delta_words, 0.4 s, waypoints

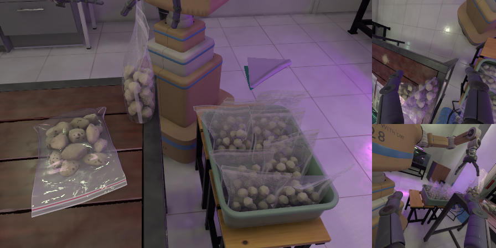R -354 373 1057, 95 7 -32, -27 -37 -89, 126, tips 0 -74 146, 0 74 147. L -91 305 744, -47 88 7, 82 40 40, 126, tips 0 75 146, 0 -74 147. Camera 1225, 0 68 73, 100 0 0

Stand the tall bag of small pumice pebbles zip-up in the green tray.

R left 1 L left 28 up 27 near 28 tipnear 22 cw 4 tipright 13
